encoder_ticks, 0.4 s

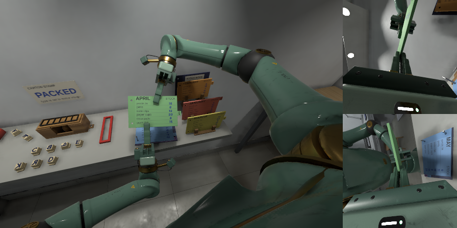R joints 93 46 -85 77 -82 118 -66, 467 -199 213, -46 62 -63, 66 -23 -71, 5. L joints 52 -1 -106 76 55 103 -5, 425 -131 152, 63 -37 69, 65 -23 -72, 4. Torso joints 336. Base. Head -33 46. Camera 134 -45 513, 58 -38 -72, -55 -83 0
3102,2577,1083,2921,1113,3390,1297,5,2644,2038,838,2909,2673,3217,1993,4,336,0,0,2048,1667,2569

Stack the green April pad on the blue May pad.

3103,2577,1083,2921,1113,3390,1299,19,2644,2038,838,2911,2674,3217,1992,0,336,0,0,2048,1668,2569
